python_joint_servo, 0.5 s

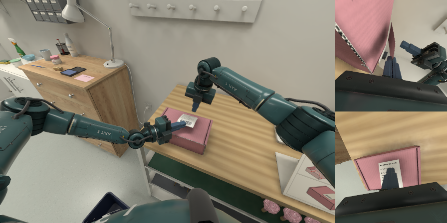R joints 78 5 -72 55 -109 88 59, 595 -11 1012, 11 11 -99, -20 -97 -13, 0. L joints 74 42 -116 103 -74 -31 -116, 513 32 984, 62 -78 -11, 15 -2 99, 0. Torso joints 471. Base. Head 12 41. Camera 112 17 1406, 74 15 -66, 20 -98 0
right.servo_j([1.368, 0.093, -1.258, 0.963, -1.911, 1.539, 1.030])
right.gripper.move(0.000)
left.servo_j([1.297, 0.734, -2.025, 1.793, -1.299, -0.536, -2.023])
left.gripper.move(0.000)
torso.move(0.471)
base.move(0.000, 0.000, 0.000)
head.move(0.201, 0.720)

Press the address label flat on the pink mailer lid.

right.servo_j([1.295, 0.029, -1.299, 0.842, -1.949, 1.424, 0.987])
left.servo_j([1.269, 0.709, -2.032, 1.748, -1.299, -0.489, -1.973])
